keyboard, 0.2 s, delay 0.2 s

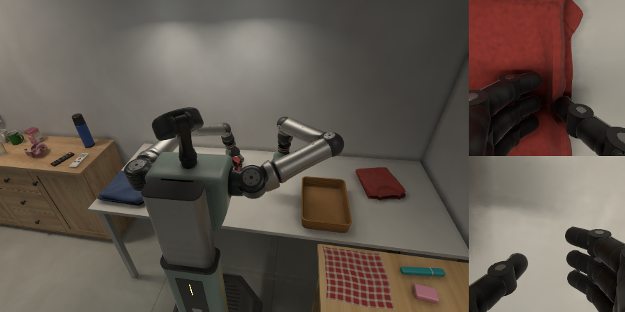R 189 959 1161, -8 100 1, -100 -8 3, 35, tips 0 -27 145, 23 25 146, 0 26 146, -23 26 147. L -51 1080 1410, 22 98 1, 96 -21 -21, 11, tips 0 16 145, 23 -14 147, 0 -13 147, -23 -14 147. Base. Camera 1108, -4 58 81, 100 7 0

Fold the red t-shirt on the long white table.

L> a2 f1 x11 thumb 0 -3 0 index 0 4 0 middle 0 4 0 ring 0 4 0
